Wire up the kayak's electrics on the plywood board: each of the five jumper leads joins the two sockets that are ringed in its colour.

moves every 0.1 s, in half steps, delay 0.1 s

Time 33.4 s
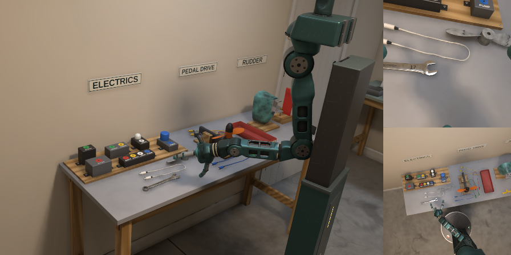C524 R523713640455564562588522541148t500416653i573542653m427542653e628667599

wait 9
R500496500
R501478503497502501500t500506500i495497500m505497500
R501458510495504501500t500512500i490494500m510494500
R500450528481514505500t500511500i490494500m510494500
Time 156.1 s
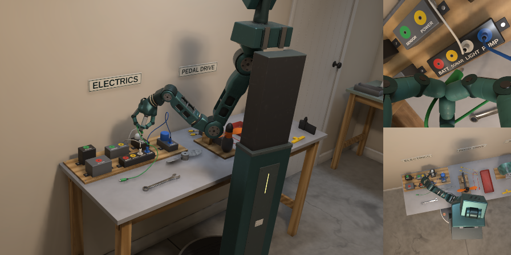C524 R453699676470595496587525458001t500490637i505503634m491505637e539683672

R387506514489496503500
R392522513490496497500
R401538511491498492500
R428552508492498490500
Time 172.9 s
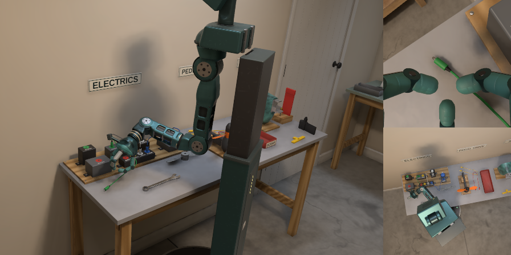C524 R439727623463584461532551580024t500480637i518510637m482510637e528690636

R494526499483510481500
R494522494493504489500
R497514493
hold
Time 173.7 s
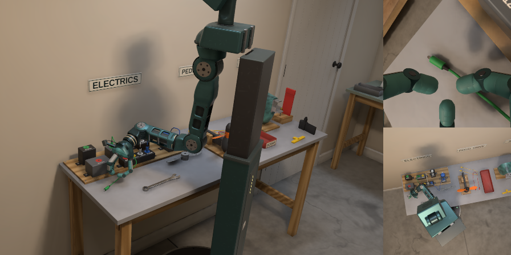C524 R438733622471584454545554571024t500480637i518510637m482510637e524690638

R482520468499494502500
R479524462499492502500
R479524464498494499500
R485524475
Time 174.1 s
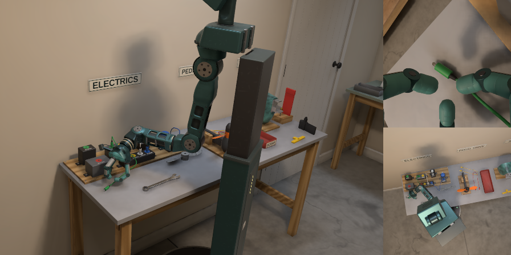C524 R435736616473584453542555573024t500480637i518510637m482510637e521690638

R492526486500498500500
R499520495
R500512500
R499506502
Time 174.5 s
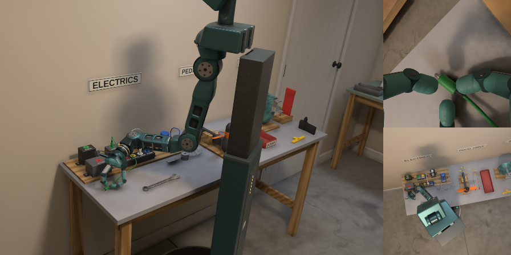C524 R433741613474584452541555573024t500480637i518510637m482510637e518689638

Rt500502500i497498500m503499500
R500506500t500505500i495497500m504497500
R500510500m504497500
R500508500t500504500i495497500m505497500
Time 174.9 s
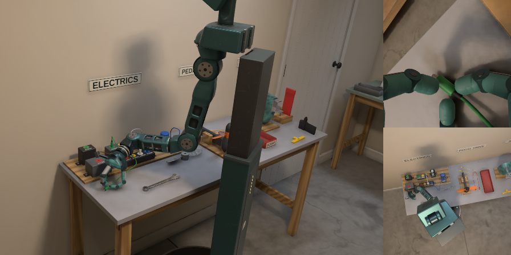C524 R433743613474584452541555573019t500482637i515509637m484509637e518689638

Rt500504500i495497500m504497500
Rt500504500m504497500
Rt500500499i499499499m501499499
Rt500502498i495497496m505497496
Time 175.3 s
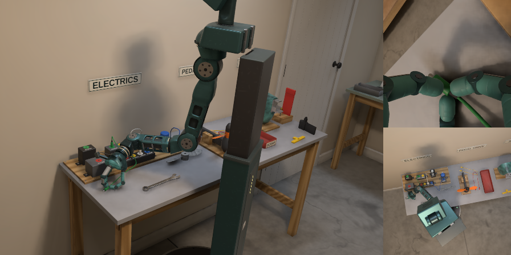C524 R433743613474584452541555573010t500487637i511507638m488507638e518689638

Ri495497495
Rt500503499i495497497m505497497
R501500498i495497497
R501486498i494497496m506497496
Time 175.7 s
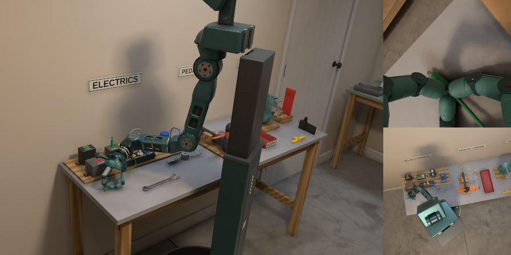C524 R433743613474584452541555573007t500488634i510506636m490506636e518689638

R500472500i493496495m506496495
R500470500t500503499i493496495m507496495
R500474500m508496495
R502476501t500504498i492495494m508495494
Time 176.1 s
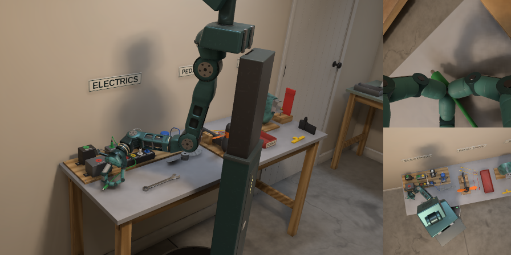C524 R433739613474584452541555573005t500490634i509505636m490506636e519689638

R502478501t500503499i491495493m509495494
R500486500t500503499i490494493m510494493
Ri489494492
Rt500503498i488493491m511493491
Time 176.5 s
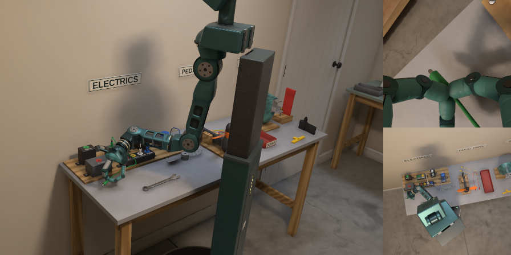C524 R433735613474584452541555573002t500493633i509505636m491505636e519689638

Rt500504498i487493490m512493490
R500496500499500502500m513493490
R499474502503498507500t500505497i486492489m514492489
R497450505507494511500t500503499i489494492m511494492
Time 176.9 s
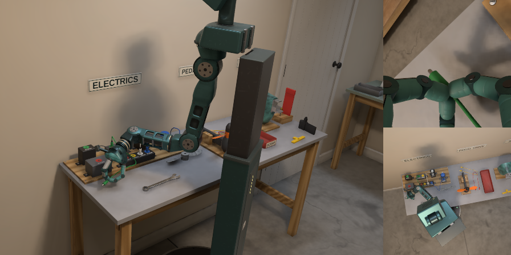C524 R433734613474583452540555573001t500494633i509505637m491505637e519689638

R490428517513492517500t500501500i492495494m508495494
R481420535521492519500i492495495m507496495
R469424552528492516500t500500501i493496495
R461434563532494509500
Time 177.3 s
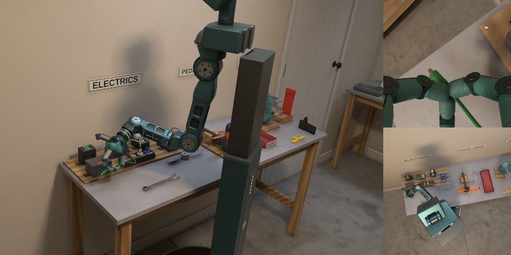C524 R430718618465585461529550582001t500493634i509505637m491505637e517689639

R456444570534496502500m507496495
R454452573536498494500i493496495
R454458573537498485500
R453462572537500478500
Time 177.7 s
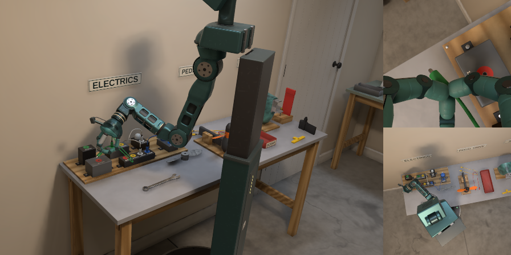C524 R421707634466593483526527593001t500493634i509505637m491505637e500684644

R452466574533506471500
R450468573529510466500t500501500
R451474571526514460500t500501499i492495494m508495494
R453478572523518458500
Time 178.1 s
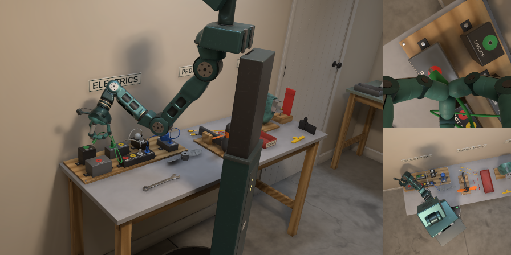C524 R412701649485599504532501595001t500493634i509505638m491505637e483675648

R453490572520522466500
R454504570521522476500
R468526553518518490500
R481542533512512500500
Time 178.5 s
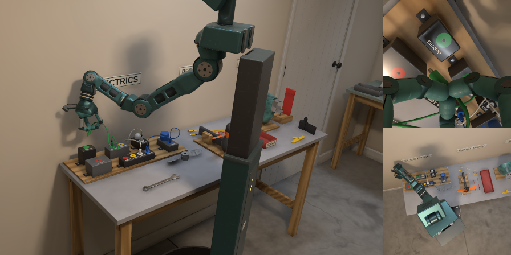C524 R401699666514597521544474586001t500493634i509505637m491505637e463655653

R492546514507506504500
R498536503503504502500
R500522500
R500508500
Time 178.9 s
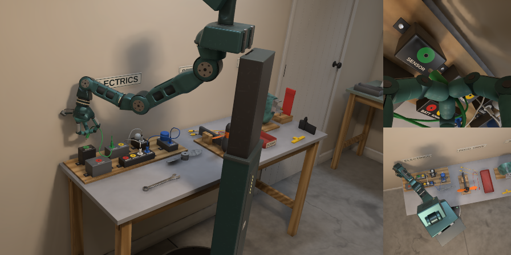C524 R400707669515596525549471582001t500493634i509505637m491505637e463656653

hold
hold
hold
hold
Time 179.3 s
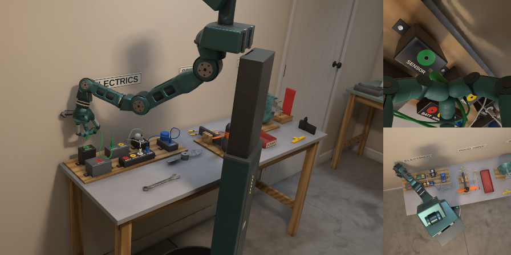C524 R400708669515596525549471582001t500493634i509505637m491505637e463656653

R490520497503498499500t500502499i491495493m509495493
R482536494507498497500t500504498i488493491m512493491
R489532496i488493490
R501520498
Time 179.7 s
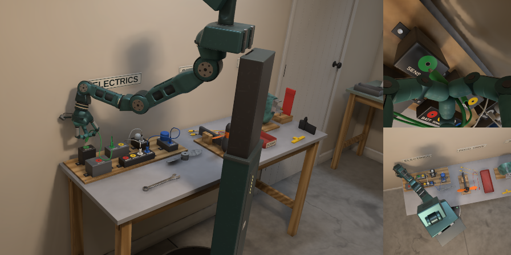C524 R398713668516595527548468582001t500494634i509505638m491505637e461654652

R511514502t500504497i487493490m512493490
R511510502
R508506502
R506508501
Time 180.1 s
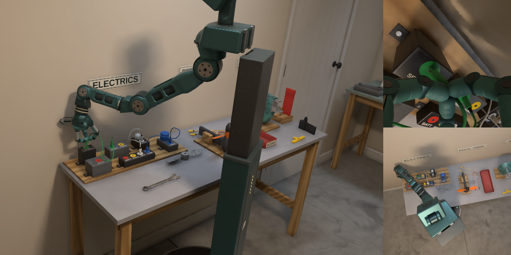C524 R399715669516595527548468582001t500494634i509505638m491505637e463656652

R503510499
R499510495
R496506491493498503500t500504498
R495504488487498506500
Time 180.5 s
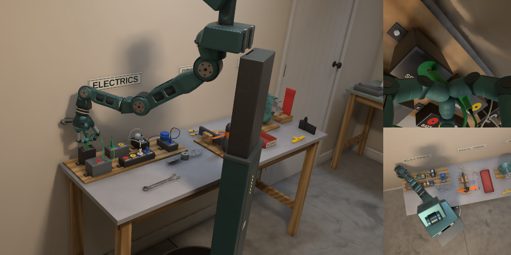C524 R400716669515595528548468582001t500494633i509505638m491505637e463656652

R495504488486500508500
R494504487483500509500
R494504487483500509500
R494504487483500509500
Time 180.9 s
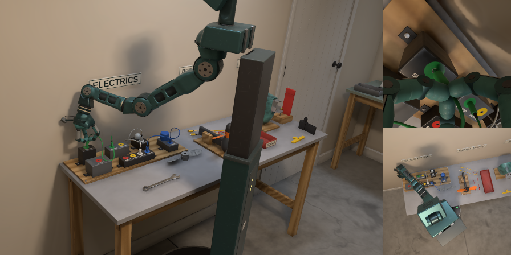C524 R399716667509598517550481585001t500494634i509505638m491505637e466659654

R494506487483500509500
R494506490483500509500
R494504490484500507500
R494504490484498507500
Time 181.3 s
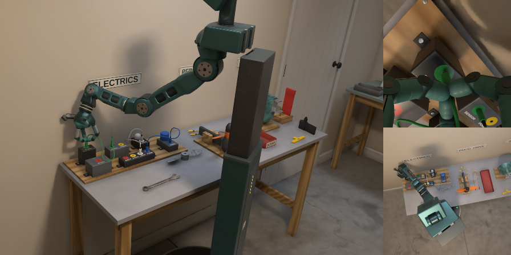C524 R398715665503600507550492586001t500494634i509505638m491505638e467660656

R497506493490498506500
hold
Rt500505496
hold
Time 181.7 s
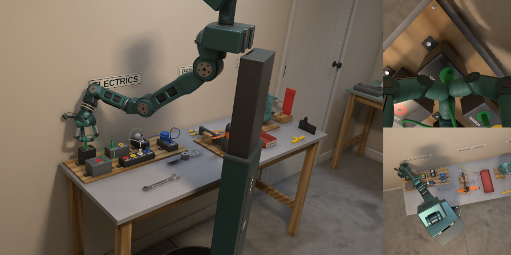C524 R397715664499600501550500587002t500494635i509505638m490505638e468660657

Rt500506495i485491488m515491488
R498508496t500507495i484491487m516491487
R499510497
R499514497t500507494
R499518497i484491486
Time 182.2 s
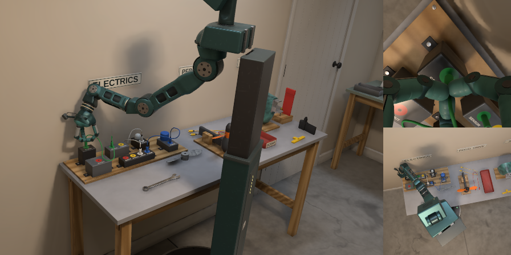C524 R397715664499600501550500587002t500494635i509505638m490506638e468660657

R499522497
R499526497
R499530497
R498524496
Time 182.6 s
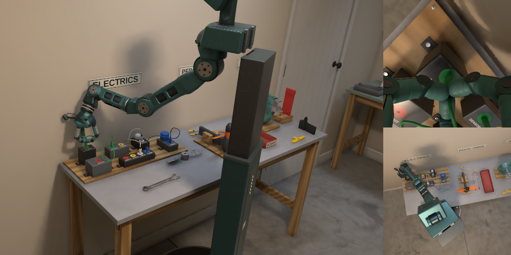C524 R397717664499600501550500587002t500493634i509505637m490506637e468660657

hold
R498524496
hold
hold
R499512497500500500500t500506496i486492489m514492489
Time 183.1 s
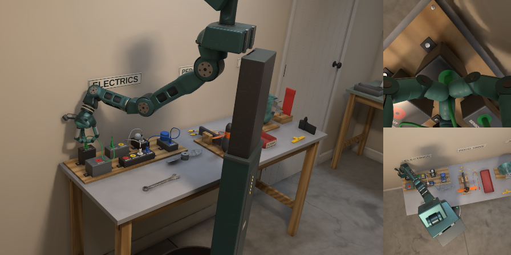C524 R397717664499600501550500587002t500493634i509505637m490506637e468660657

R500502500t500498499i495497494m506497494
R498500499500498500500t500490502i505503498m496502498
Rt500487503i509505499m492505499
Rt500489503i510506501m491505501
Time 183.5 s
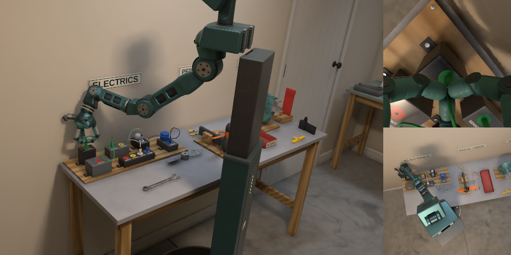C524 R397717664498600501549500587012t500485636i512507635m487507635e469661657

R503496499i506503502m492504502
R502486501i502501501m495503501
R500472500
R501452498
